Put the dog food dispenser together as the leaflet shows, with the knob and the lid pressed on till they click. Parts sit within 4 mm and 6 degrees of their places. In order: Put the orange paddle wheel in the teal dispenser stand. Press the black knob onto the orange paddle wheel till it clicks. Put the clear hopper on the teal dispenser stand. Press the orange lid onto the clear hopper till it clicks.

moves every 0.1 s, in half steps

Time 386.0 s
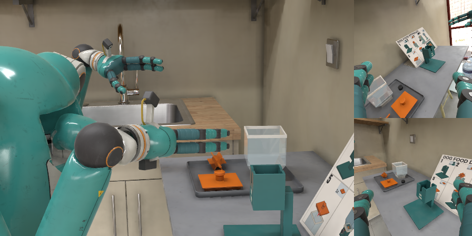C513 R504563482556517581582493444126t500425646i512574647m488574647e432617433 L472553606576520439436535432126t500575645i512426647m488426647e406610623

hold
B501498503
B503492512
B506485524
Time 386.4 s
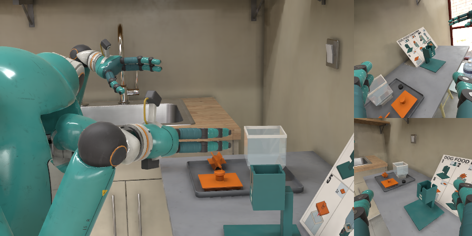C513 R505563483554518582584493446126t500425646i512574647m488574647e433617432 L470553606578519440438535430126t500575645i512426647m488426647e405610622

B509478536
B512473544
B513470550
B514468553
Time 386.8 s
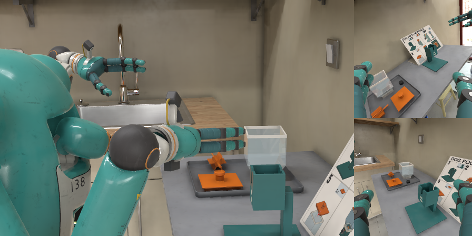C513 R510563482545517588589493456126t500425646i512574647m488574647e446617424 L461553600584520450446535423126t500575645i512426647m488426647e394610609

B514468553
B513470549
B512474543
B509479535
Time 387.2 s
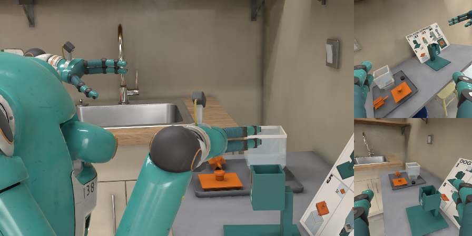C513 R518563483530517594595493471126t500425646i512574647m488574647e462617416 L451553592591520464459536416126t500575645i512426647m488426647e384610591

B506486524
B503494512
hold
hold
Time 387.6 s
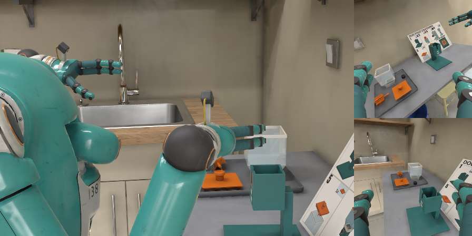C513 R519563484527517595596493474126t500425646i512574647m488574647e468617414 L449553590592520467462536414126t500575645i512426647m488426647e381610586

hold
hold
hold
hold
hold
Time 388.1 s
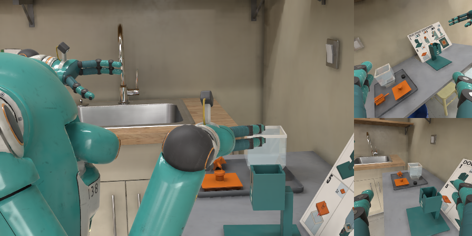C513 R519563484527517595596493474126t500425646i512574647m488574647e467617415 L449553591592520467462535415126t500575645i512426647m488426647e381610586

L512494509494498505500t500494500i500506500m500506500
L525486517487494512500t500488500i500512500m500512500
L536482525479490518500t500488500i500512500m500512500
L543482531474488522500t500490500i500511500m500511500
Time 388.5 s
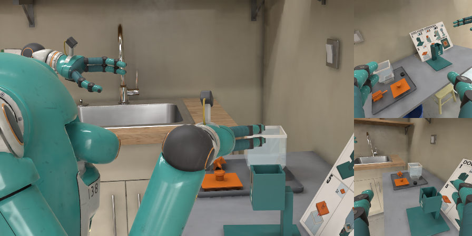C513 R519563484527517595596493474126t500425646i512574647m488574647e467617415 L453551594592524469463524410110t500564646i512437647m488437647e379605592

L548492534474486522500t500493500i500511500m500511500
L551502535474484522500t500495500i500511500m500511500
L551510535474484522500t500495500i500511500m500511500
L548512534475484521500t500494500i500511500m500511500
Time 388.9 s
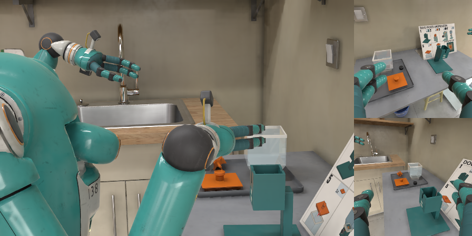C513 R519563484527517595596493474126t500425646i512574647m488574647e467617415 L464551602590534472470500404090t500557646i512450647m488450647e378595602

L546516535475482521500t500492500i500511500m500511500
L547518533475480521500t500492500i500511500m500511500
L547520533475480521500t500491500i500512500m500512500
L547518533475480521500t500491500i500512500m500512500
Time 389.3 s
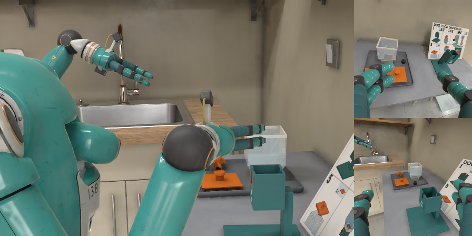C513 R519563484527517595596493474126t500425646i512574647m488574647e467617415 L474555609587543476485478404067t500547646i512463647m488463647e379587609

L546520535477480519500t500491500i500512500m500512500
L545522534477478519500t500491500i500513500m500513500
L545522534477478519500t500489500i500513500m500513500
L547522533479478518500t500488500i500506500m500506500
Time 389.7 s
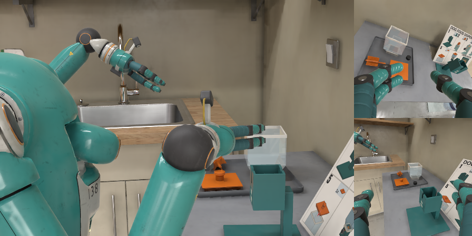C513 R519563484527517595596493474126t500425646i512574647m488574647e467617415 L484559616583552481504460409041t500536646i512478647m488478647e383579615

L545524531479476518500t500487499i500506499m500506499
L544524532479474518500t500487499
L544526532479474518500t500497499
L544528532480474517500t500492497i500509498m500509498
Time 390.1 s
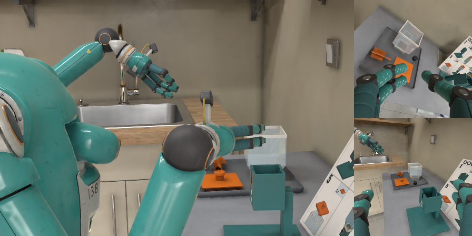C513 R519563484527517595596493474126t500425646i512574647m488574647e467617415 L494565624578561486526447419022t500522645i512483646m488483646e388571621

L543530531479474515500t500495500i500501500m500501500
L540532530481472514500t500497501
L539534529482472516500t500498501i500497501m500497501
L537536527482472516500t500496498i500503499m500503499
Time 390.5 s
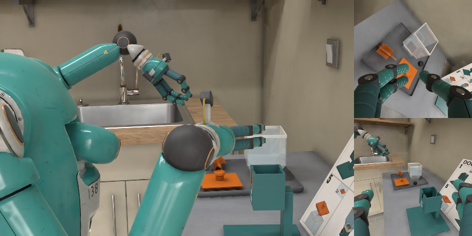C513 R519563484527517595596493474126t500425646i512574647m488574647e467617415 L503572630572568491548441435016t500518645i512485646m488485646e395564624

L536538528481472514500t500500501i500499500m500499500
L532542526482470513500t500500501
L529546523485470514500i500498501m500498501
L528548521485470514500
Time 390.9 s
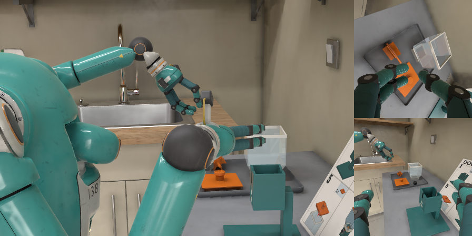C513 R519563484527517595596493474126t500425646i512574647m488574647e467617415 L510581635566575496566439456015t500517646i512485646m488485646e401559627

L524550519484468512500
L520554517484468512500
L516556515484468512500
L515556514486468511500
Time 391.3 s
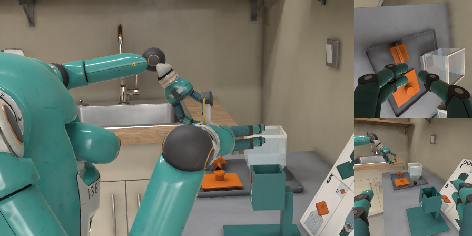C513 R519563484527517595596493474126t500425646i512574647m488574647e467617415 L514592639559580500578442477016t500517646i512484647m488484647e408556628

L515556514487466510500
L517554512487468510500
L513546510489472508500
L509536508492478506500
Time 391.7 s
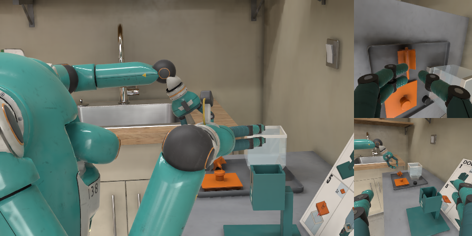C513 R519563484527517595596493474126t500425646i512574647m488574647e467617415 L518605641551586505585448505016t500517646i512484647m488484647e414557628

L505520504497488502500
hold
L500500500
hold
L500502500
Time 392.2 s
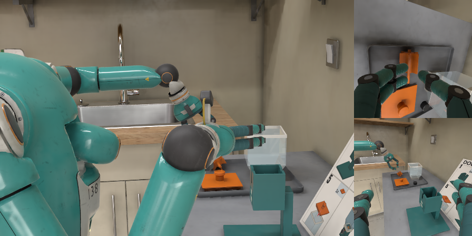C513 R519563484527517595596493474126t500425646i512574647m488574647e467617415 L519607642550586506586449510016t500517646i512484647m488484647e416558628

L506514498500500503500
L511528494
L514536495
L513536498500502500500
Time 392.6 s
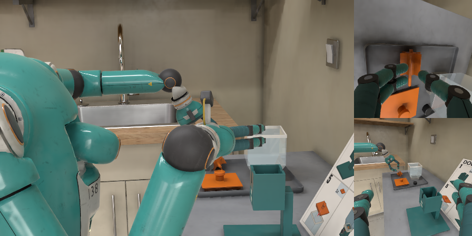C513 R519563484527517595596493474126t500425646i512574647m488574647e467617415 L521612641549587506586451510016t500517646i512484647m488484647e418561628

L510530500
L507522500
L506520501
L504516502
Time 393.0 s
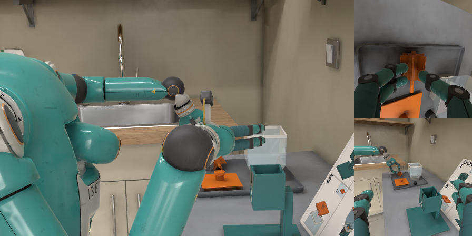C513 R519563484527517595596493474126t500425646i512574647m488574647e467617415 L523618641549587505586451510016t500517646i512484647m488484647e420564627

L504510502
L503508500
hold
hold
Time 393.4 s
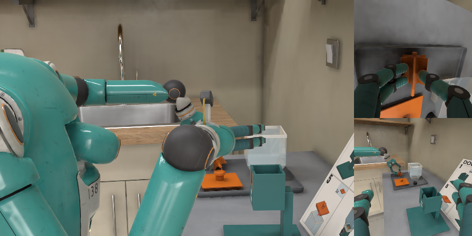C513 R519563484527517595596493474126t500425646i512574647m488574647e467617415 L524620641549587505586451510016t500517646i512484647m488484647e421565627

Lt500495500i500504500m500504500
Li500505500m500505500
Lt500494500i500505500m500505500
Lt500494500i500505500m500505500
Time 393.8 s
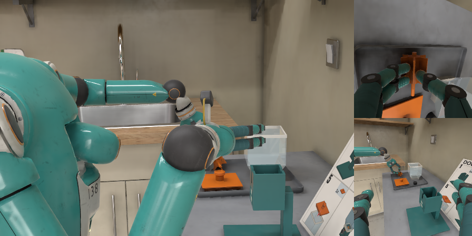C513 R519563484527517595596493474126t500425646i512574647m488574647e467617415 L524620641549587505586451510007t500512646i512488647m488488647e421565627

Lt500495500i500505500m500505500
Lt500495500i500505500m500505500
Lt500499499i500501499m500501499
L500498500t500491495i500506497m500506497
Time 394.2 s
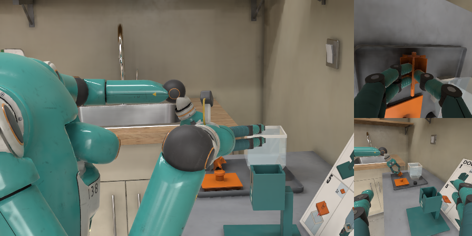C513 R519563484527517595596493474126t500425646i512574647m488574647e467617415 L524620641549587505586451510000t500509646i512491647m488492647e421565627

L500492500t500483491i500512494m500511494
L500482500t500479488i500516492m500516492
L499474498
L496464498
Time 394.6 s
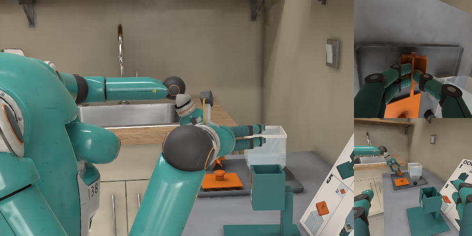C513 R519563484527517595596493474126t500425646i512574647m488574647e467617415 L523616641549587505586451510000t500506645i512492646m488492646e420563627

L494454499t500481490
L492454499
L490460497
L493478498
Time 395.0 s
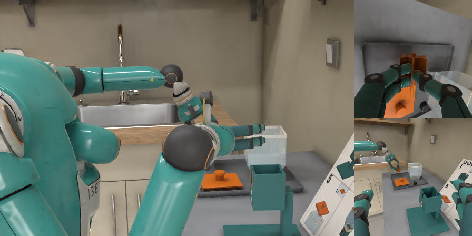C513 R519563484527517595596493474126t500425646i512574647m488574647e467617415 L522607641549587506586451510000t500506645i512492646m488492646e418558628

L498492501
hold
hold
L504478485504506502500
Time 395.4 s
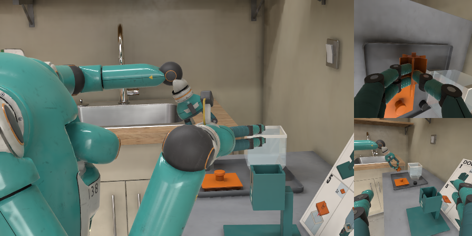C513 R519563484527517595596493474126t500425646i512574647m488574647e467617415 L521606641549587506586451510000t500506645i512492646m488492646e418557628

L507456470509514506500
L509434456512524509500
L511426447514528512500
L514424438515530514500
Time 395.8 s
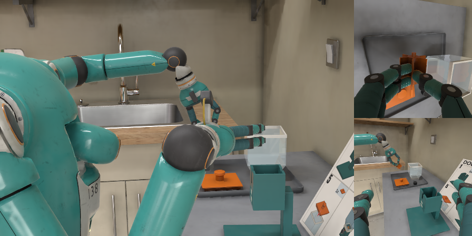C513 R519563484527517595596493474126t500425646i512574647m488574647e467617415 L523594632545589506589456492000t500506645i512492646m488492646e422549629

L515432429514530515500
L517444422512530513500
L520454416511530512500
L520464410511532512500
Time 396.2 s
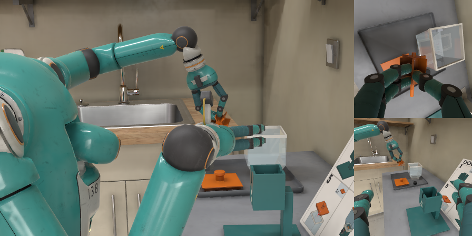C513 R519563484527517595596493474126t500425646i512574647m488574647e467617415 L526581615538593506588466467000t500506645i512492646m488492646e433545627

L521470407511532512500
L522474406510532513500
L523478403510532513500
L523482403510532513500e581496468
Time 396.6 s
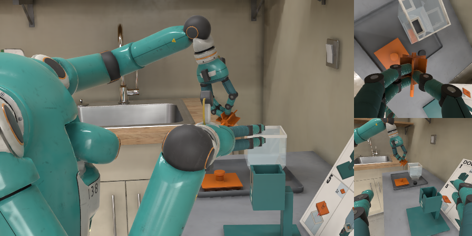C513 R519563484527517595596493474126t500425646i512574647m488574647e467617415 L531575595530595506580478444000t500506645i512492646m488492646e450548623

L523484403510532513500e572474466
L521484405507532512500e567458466
L521486405507532512500e567460460
L523488403505534514500e567462453
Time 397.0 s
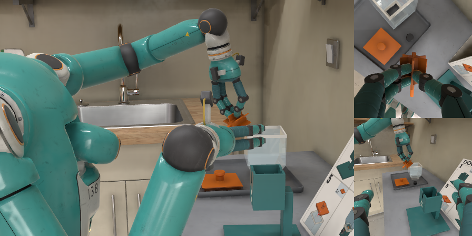C513 R519563484527517595596493474126t500425646i512574647m488574647e467617415 L535572574523597506565490424000t500506645i512492646m488492646e466541615

L523486403504534512500e563456448
L522488402504532512500e560456443
L522492402504532512500e561466438
L523490403503534510500e559468432
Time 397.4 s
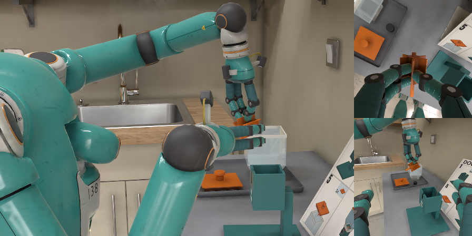C513 R519563484527517595596493474126t500425646i512574647m488574647e467617415 L539569552515599506544499410000t500506645i512492646m488492646e479532602

L523494403503534510500e555472427
L525494402503534510500e553480421
L523498401503534510500e550480416
L523508403501534512500e543482413
